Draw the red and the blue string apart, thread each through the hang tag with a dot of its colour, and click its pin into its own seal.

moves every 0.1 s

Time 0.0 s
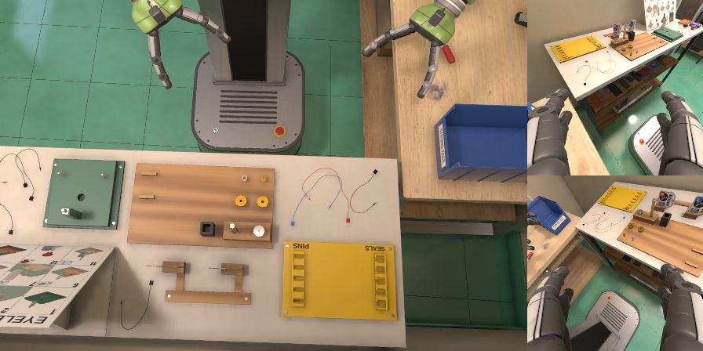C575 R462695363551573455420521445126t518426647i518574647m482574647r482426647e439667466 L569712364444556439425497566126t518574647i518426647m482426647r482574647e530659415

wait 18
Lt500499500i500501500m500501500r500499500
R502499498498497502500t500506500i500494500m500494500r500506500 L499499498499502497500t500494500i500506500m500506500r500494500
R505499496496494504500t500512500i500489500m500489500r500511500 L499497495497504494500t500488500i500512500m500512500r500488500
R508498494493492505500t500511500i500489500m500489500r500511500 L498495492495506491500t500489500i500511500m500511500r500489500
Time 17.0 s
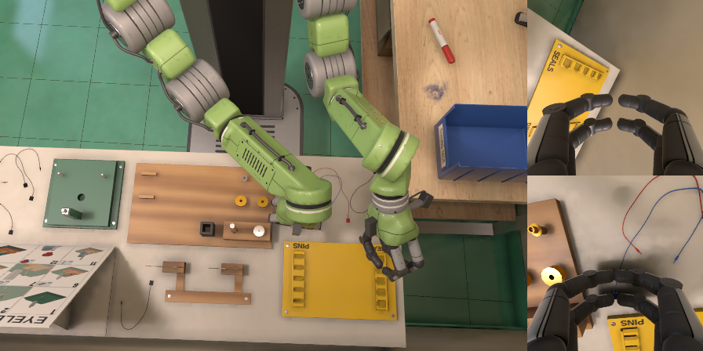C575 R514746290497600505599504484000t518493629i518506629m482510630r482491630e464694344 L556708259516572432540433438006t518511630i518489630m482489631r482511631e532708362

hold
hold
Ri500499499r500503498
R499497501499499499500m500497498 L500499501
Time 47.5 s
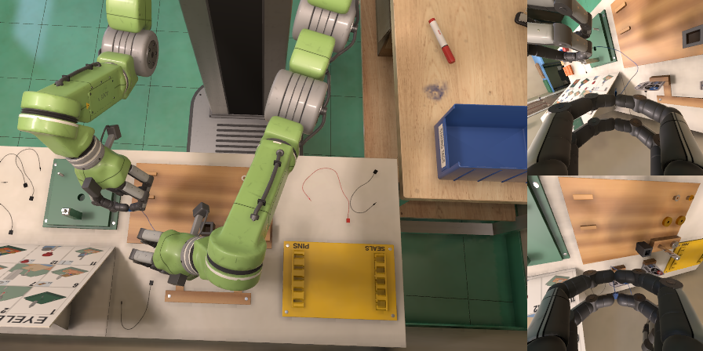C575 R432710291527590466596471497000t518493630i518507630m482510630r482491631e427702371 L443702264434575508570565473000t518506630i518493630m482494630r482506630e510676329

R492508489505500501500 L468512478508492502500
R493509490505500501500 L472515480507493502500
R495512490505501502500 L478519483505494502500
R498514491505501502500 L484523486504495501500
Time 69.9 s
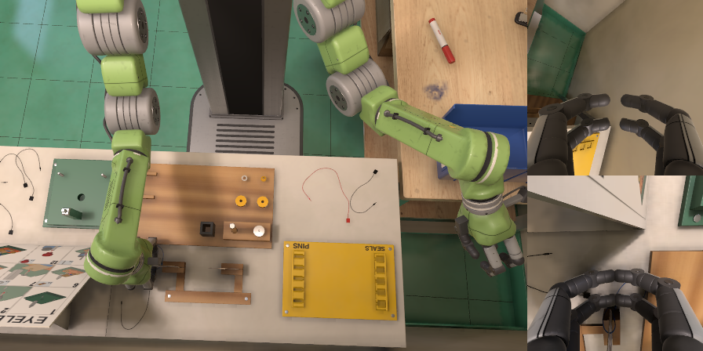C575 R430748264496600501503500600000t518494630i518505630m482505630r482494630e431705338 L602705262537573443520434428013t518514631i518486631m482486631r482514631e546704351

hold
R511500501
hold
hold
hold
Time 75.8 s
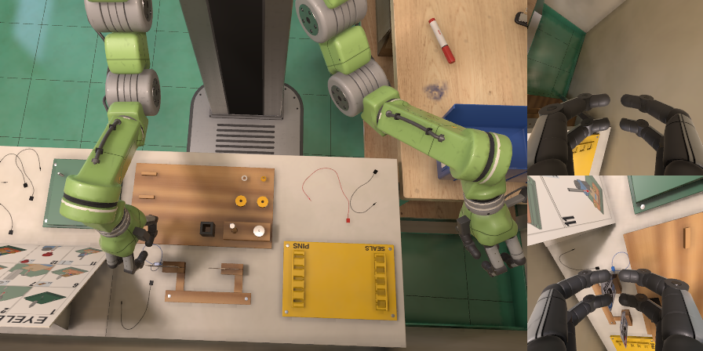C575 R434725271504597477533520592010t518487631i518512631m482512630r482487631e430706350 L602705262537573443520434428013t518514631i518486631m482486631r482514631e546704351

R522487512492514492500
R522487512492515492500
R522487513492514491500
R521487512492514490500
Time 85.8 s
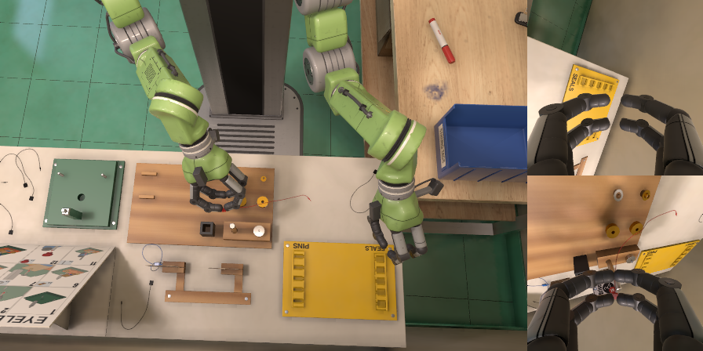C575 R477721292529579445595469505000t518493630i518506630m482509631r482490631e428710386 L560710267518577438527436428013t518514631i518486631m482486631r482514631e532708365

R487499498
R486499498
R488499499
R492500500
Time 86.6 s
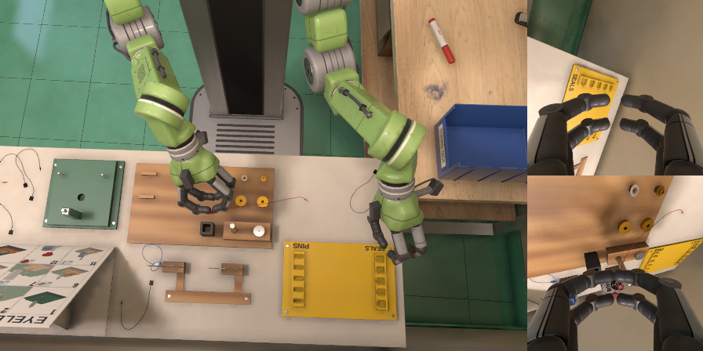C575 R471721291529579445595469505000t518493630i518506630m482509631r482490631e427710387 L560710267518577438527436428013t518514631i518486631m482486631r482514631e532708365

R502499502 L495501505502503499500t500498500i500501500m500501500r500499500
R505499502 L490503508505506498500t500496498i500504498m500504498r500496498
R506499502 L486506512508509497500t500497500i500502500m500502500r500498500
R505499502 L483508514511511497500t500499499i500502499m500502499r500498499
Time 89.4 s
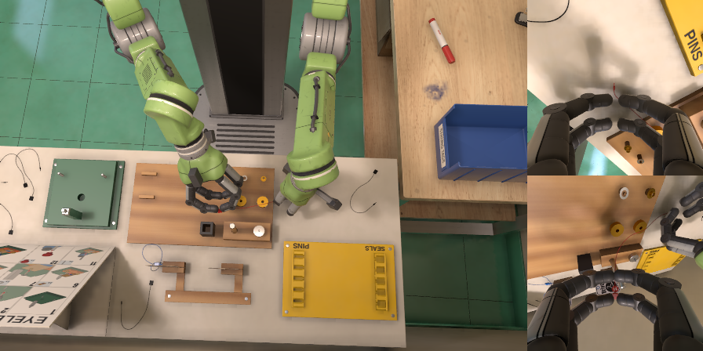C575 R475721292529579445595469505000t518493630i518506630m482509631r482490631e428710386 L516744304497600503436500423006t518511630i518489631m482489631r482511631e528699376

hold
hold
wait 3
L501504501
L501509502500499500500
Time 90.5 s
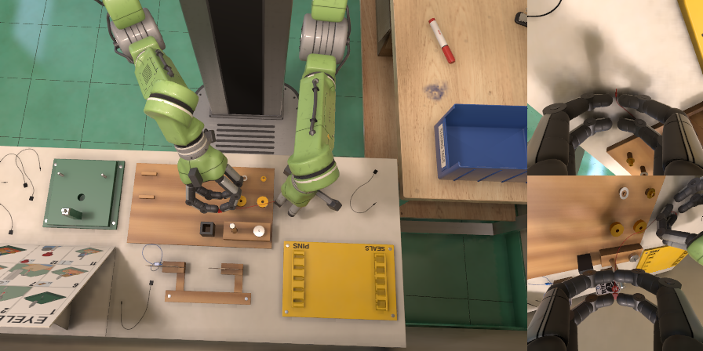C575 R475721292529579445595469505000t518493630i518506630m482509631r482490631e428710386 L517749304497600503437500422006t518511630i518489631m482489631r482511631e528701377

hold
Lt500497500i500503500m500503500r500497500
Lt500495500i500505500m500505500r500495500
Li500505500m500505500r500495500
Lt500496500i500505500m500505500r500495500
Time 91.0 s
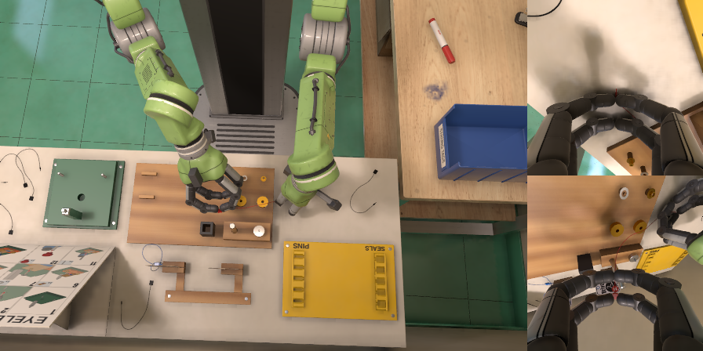C575 R475721292529579445595469505000t518493630i518506630m482509631r482490631e428710386 L517749304497600503437500422000t518508630i518492630m482492631r482508631e528701377

Lt500500499i500502499m500502499r500498499
Lt500497498i500506497m500506496r500494496
Li500506496
Lt500495498i500507496m500507496r500493496
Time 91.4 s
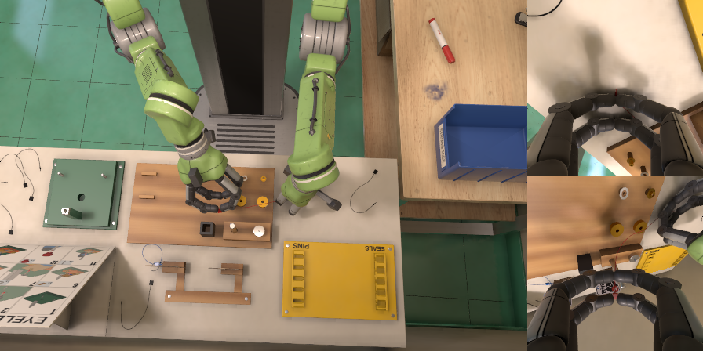C575 R475721292529579445595469505000t518493630i518506630m482509631r482490631e428710386 L517749304497600503437500422000t518507630i518494631m482494630r482506630e528701377

Lt500495497i500508495m500508495r500492495
L500499501i500509495m500509495r500491495
L500494501t500494496i500510494
L500490500i500511493m500510494r500490494
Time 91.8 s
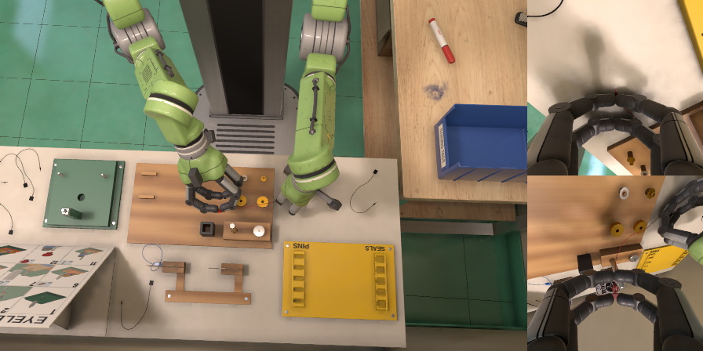C575 R475721292529579445595469505000t518493630i518506630m482509631r482490631e428710386 L517748304497600503437500422000t518507630i518494631m482494630r482506630e528701377

L499488500
L500489501
L500493501
hold
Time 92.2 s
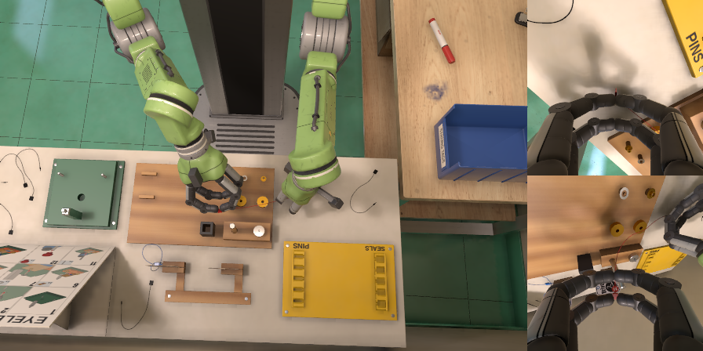C575 R475721292529579445595469505000t518493630i518506630m482509631r482490631e428710386 L517744304497600503437500422000t518507630i518494631m482494630r482506630e528699377

hold
R499499501 L499498500499499500500
R499498502 L498496500499498501500
R499497503 L497493500499498502500
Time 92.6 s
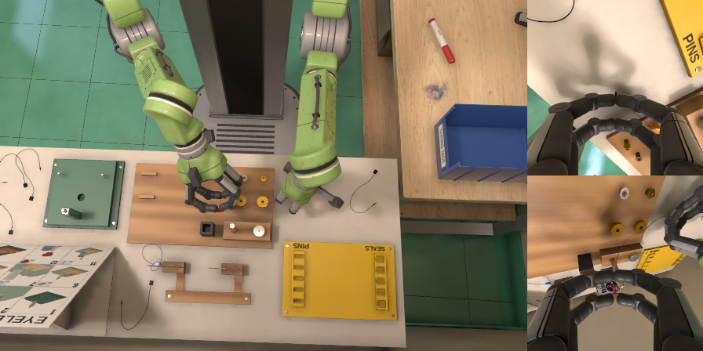C575 R475721292529579445595469505000t518493630i518506630m482509631r482490631e428710386 L516743304496600502438499421000t518507630i518494631m482494630r482506630e528699377

R498497503 L496489500498496503500
R496495504 L493483499496494504500
R495493505 L491479498495492506500
R493491506 L488473497495490507500
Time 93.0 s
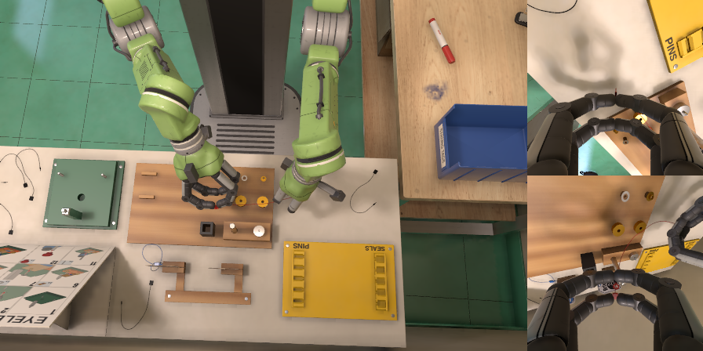C575 R473718294529579445595469505000t518493630i518506630m482509631r482490631e427710387 L513735303488599495447490416000t518507630i518494631m482494630r482506630e528697378

R492489506 L487469497494488508500
R492489507 L485466496493487509500
R492489507 L485466496494487509500
R492489507 L484467495495487509500
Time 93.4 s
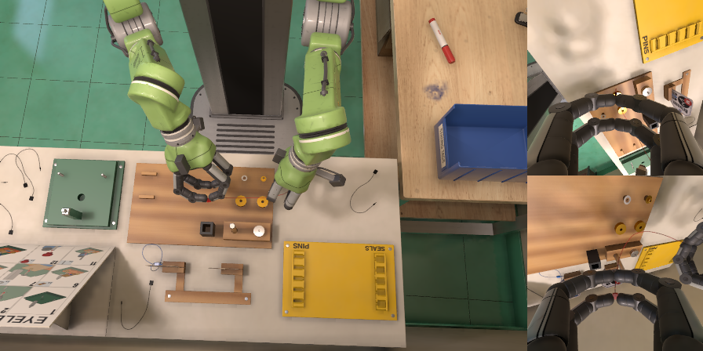C575 R470714297529579445595469505000t518493630i518506630m482509631r482490631e427709388 L506720300478596483467476409000t518507630i518494631m482494630r482506630e529693380

R491490506 L484469494496487509500
R490491505501500500500 L483472494499487509500
R490491505502500501500e501499500 L483475493502488510500e498494487
R490492504502500501500e501500498 L483479492506488510500e498495481
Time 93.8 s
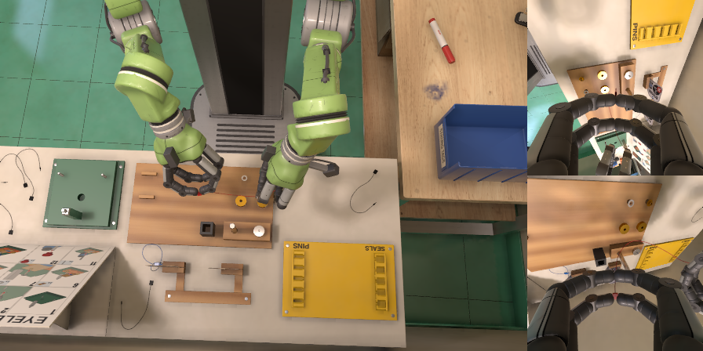C575 R466710299528580446595469505000t518493630i518506630m482509631r482490631e427708389 L498709297469592478488474404000t518507630i518494631m482494630r482506630e528689378

R490492503502500500500 L483482490508488509500
R489493502502500500500e501499498 L483485490509489509500e497490479
R489494503502500501500 L483487491510490510500
R489493503503500501500 L483487490511489510500
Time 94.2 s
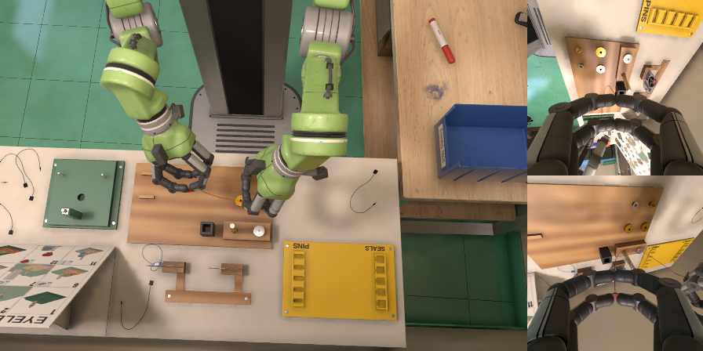C575 R461707300528581448595470504000t518493630i518506630m482509631r482490631e428707388 L491703294460591485505486401000t518507630i518494631m482494630r482506630e527685369

R489493503 L483487491511489510500e497492478
R489493503502500500500e501500499 L483487491511489510500e497497478
R490494503503500500500 L483487490511489510500
R490494502503500501500e501497497 L482487490511489509500e497495482
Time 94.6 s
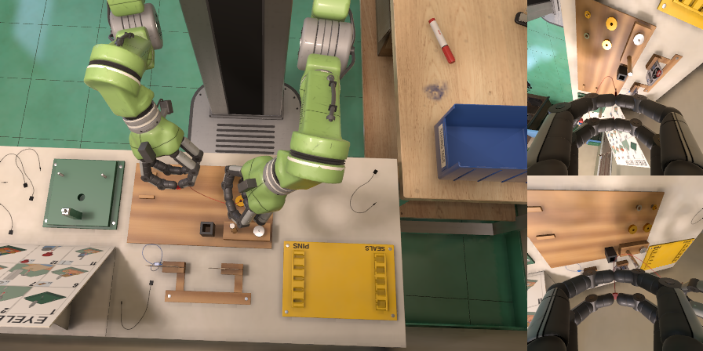C575 R456704301528583452595470503000t518493630i518506630m482509631r482490631e429705387 L482697289448585494524508403000t518507630i518494631m482494630r482506630e525681360

R490494502503501501500e501499497 L483489490511489509500e497499482
R491494502503500501500 L484490490511488509500
R492495500503500501500 L485492489511488508500e497501483
R495498499504500500500e501497497 L485494487511488507500e497504481
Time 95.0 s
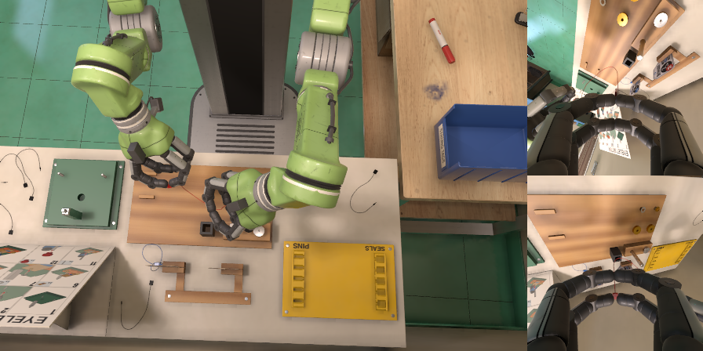C575 R452702301527585456596471501000t518493630i518506630m482509631r482490631e429703384 L475693284440580499538528412000t518507630i518494631m482494630r482506630e524680352

R497500497504500500500 L487498485512488505500
R500502493504500501500 L488502484512488503500
R503504491505501501500 L489505483513488502500
R505505491505501501500 L491507481513488502500
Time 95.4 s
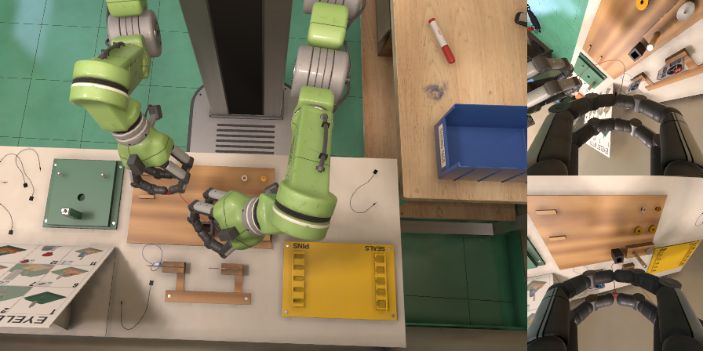C575 R452704299526588461596471499000t518493630i518506630m482509631r482490631e430700380 L470694278437577503550544425000t518507630i518494631m482494630r482506630e522679344

R506505490505500501500 L492508480513488502500
R506506490505500500500 L491509480513488501500
R506506489505500500500 L491510480513488500500
R506506489505500501500 L491510480513488501500
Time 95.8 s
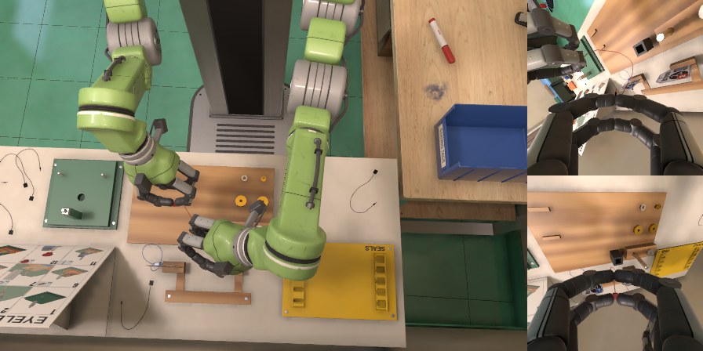C575 R455707294526591468596472497000t518493630i518506630m482509631r482490631e431698373 L465698269435576508561558446000t518507630i518494631m482494630r482506630e520676335

R506506489505500501500 L492510480512487501500
R506506490506500500500 L492510481512487501500
R506506490506500500500 L492511482512488501500
R506508490505500501500 L493513482511488501500
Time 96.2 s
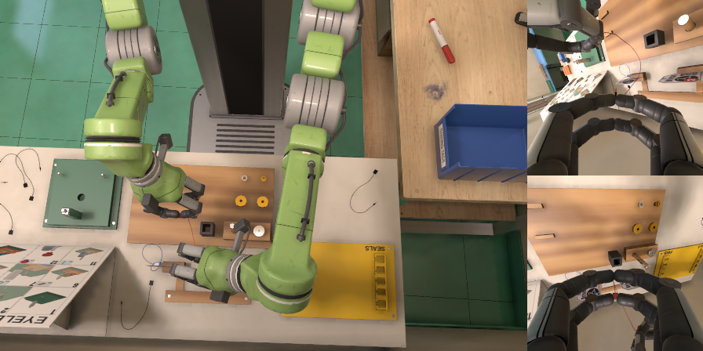C575 R458710288525594478596473494000t518493630i518506630m482509631r482490631e432695366 L461704259432573511569568473000t518507630i518494631m482494630r482506630e518673327

R506510490505501501500 L494515483510489501500
R506512491506501500500 L496518486508491500500
R506513492506500500500 L497522489506493500500
R506516493506500501500 L499526492504495501500
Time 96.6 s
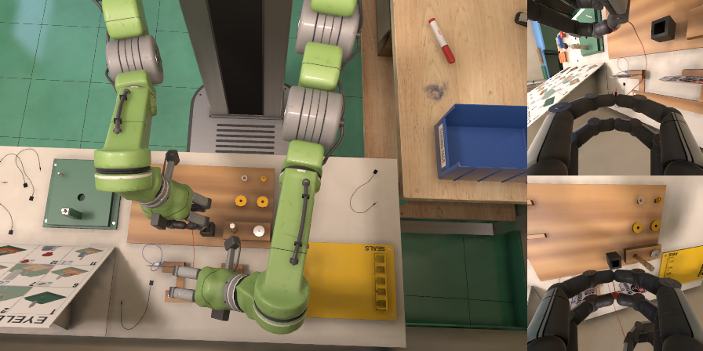C575 R460716284524596487596475491000t518493630i518506630m482509631r482490631e433693360 L459712252431571511571570490000t518507630i518494631m482494630r482506630e517673322

R506518493506500501500 L501529495502497501500
R506520494506500501500 L502530497
R505520495506500501500 L502529498500499500500
R505520495506501501500 L503527498
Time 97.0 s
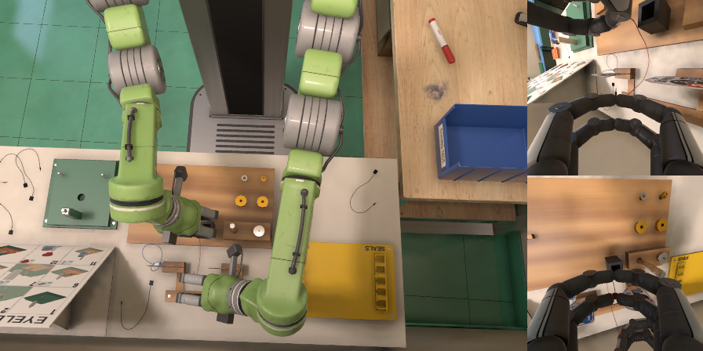C575 R462725281523597497597477488000t518493630i518506630m482509631r482490631e435693354 L459726251430570511570571493000t518507630i518494631m482494630r482506630e517677320

R506518495505501500500 L503524499
R506516495504500500500 L503521500
R504513496504500501500 L503516501
R503509498 L502511501
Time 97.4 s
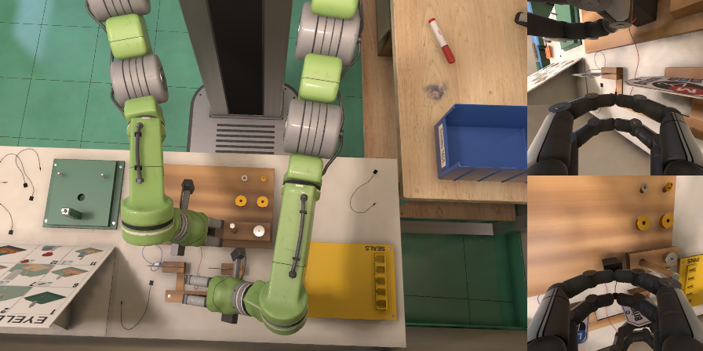C575 R464732279522597503597479486000t518493630i518506630m482509631r482490631e436694350 L461734250430571511570571493000t518507630i518494631m482494630r482506630e518680319

R503506499501500500500 L501507501
R502504500501500500500 L501504501
R501502500
L500500502
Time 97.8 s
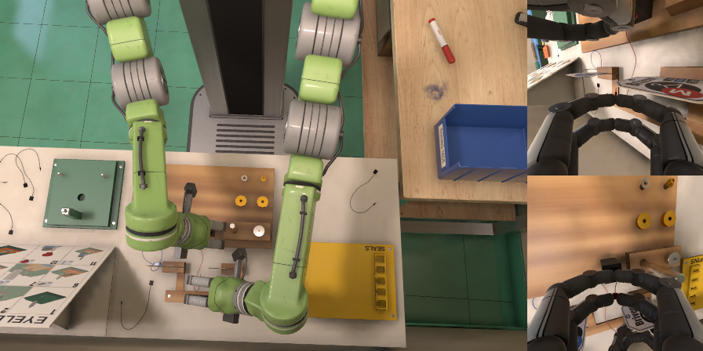C575 R465734278522597505597479486000t518493630i518506630m482509631r482490631e437694348 L461736250430571511570571493000t518507630i518494631m482494630r482506630e518680319

hold
hold
L500499501
hold
hold
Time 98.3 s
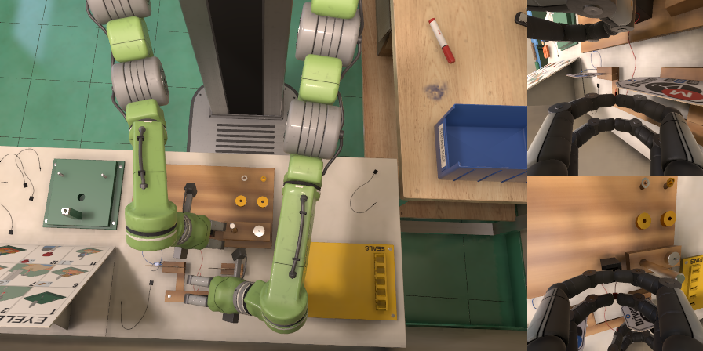C575 R465734278522597505597479486000t518493630i518506630m482509631r482490631e437694348 L461736250430571511570571493000t518507630i518494631m482494630r482506630e518681319

R502500497 L506500503
R504500494498500500500 L511501504
R504500492 L512501504
R504500493498500500500 L510500504
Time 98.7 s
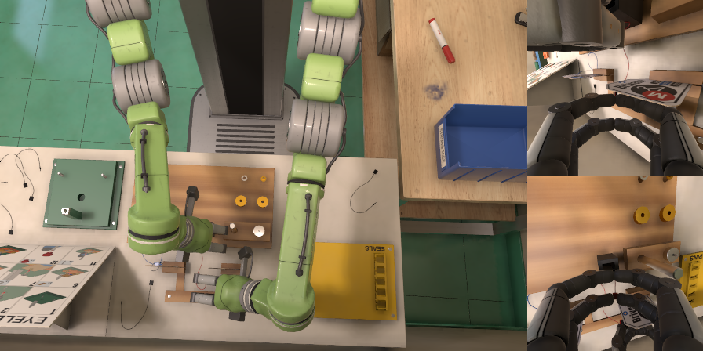C575 R466734276522598503597479486000t518493630i518506630m482509631r482490631e437694347 L464737251430571511570571493000t518507630i518494631m482494630r482506630e520681320

R504499492498500500500 L507500505
R504500493498500500500 L503499506
R504500493497500500500 L501499506
R504502494497500500500 L500499505
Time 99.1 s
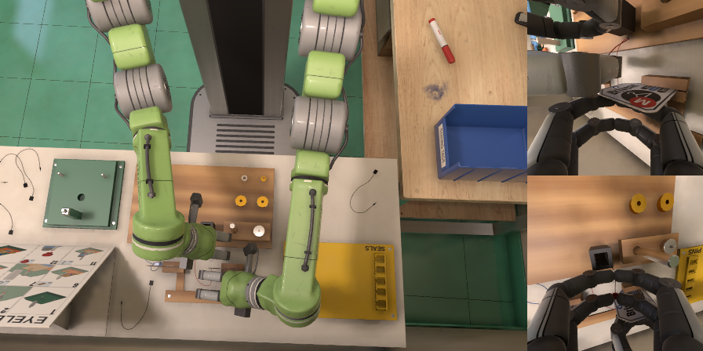C575 R468735272522598500597479487000t518493630i518506630m482509631r482490631e438694344 L466737253430571511570571493000t518507630i518494631m482494630r482506630e521683322

R503502495496500500500 L500498504
R502502497495500500500 L500499505
R502503499494500500500 L500500506
R502503500495500500500 L500499505
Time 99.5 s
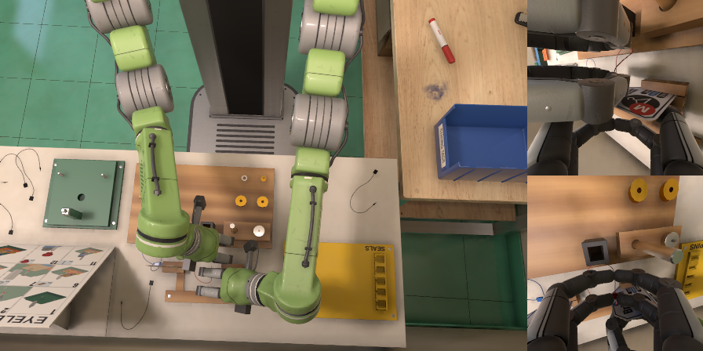C575 R469736270522597494597478488000t518493630i518506630m482509631r482490631e438697346 L467737254430571511570571493000t518507630i518494631m482494630r482506630e521684324

R502502500497500500500 L500499504
hold
hold
hold
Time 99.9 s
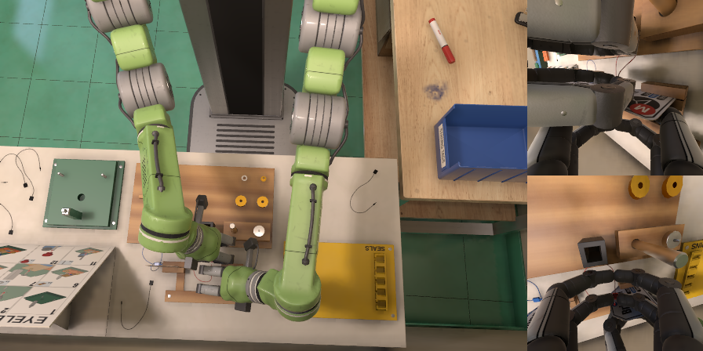C575 R470737269521597491597478489000t518493630i518506630m482509631r482490631e438698347 L467737255430571511570571493000t518507630i518494631m482494630r482506630e521684324

hold
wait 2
R499499500
hold
R499500500
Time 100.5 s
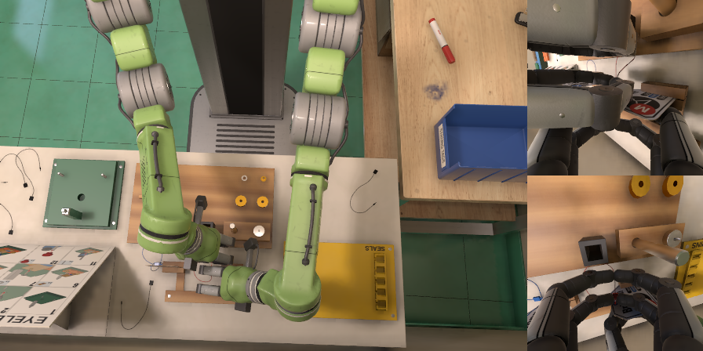C575 R469737269521597491597478489000t518493630i518506630m482509631r482490631e438698346 L467737255430571511570571493000t518507630i518494631m482494630r482506630e521684324

R500500500
R500499500
R500498500
hold
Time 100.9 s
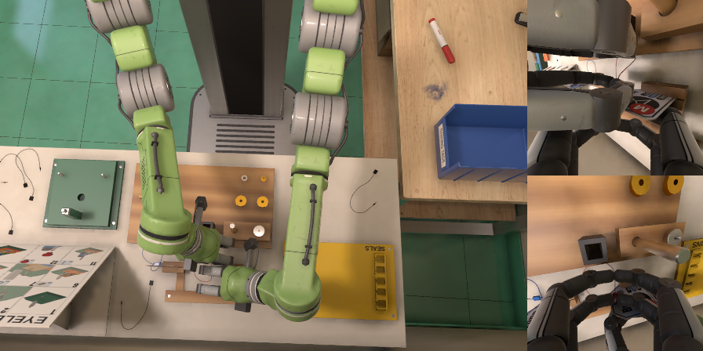C575 R469737269521597491597478489000t518493630i518506630m482509631r482490631e438697346 L467737255430571511570571493000t518507630i518494631m482494630r482506630e521684324

R500499500
hold
hold
hold
hold
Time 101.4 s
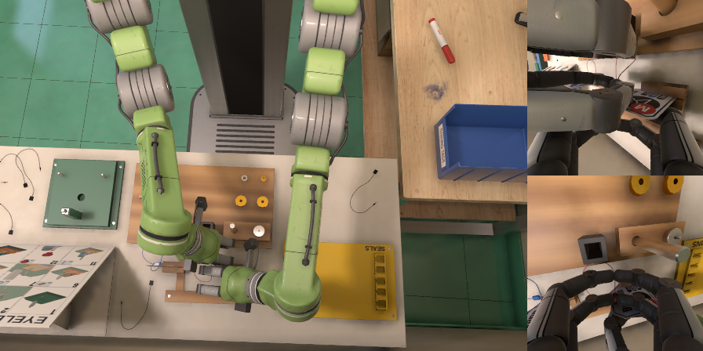C575 R469737268521597491597478489000t518493630i518506630m482509631r482490631e439697346 L467737255430571511570571493000t518507630i518494631m482494630r482506630e521684324

R499499500
hold
hold
hold
